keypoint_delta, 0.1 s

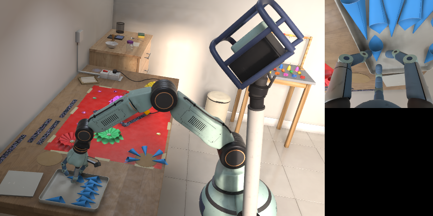R -274 943 1108, -21 98 4, -68 -11 -73, 37, tips 0 -27 147, 22 13 146, -23 13 147. Base. Camera 1722, 6 45 89, 99 -13 0

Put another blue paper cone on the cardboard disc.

R501503496506500503497499499t500499500i500500500m499501500
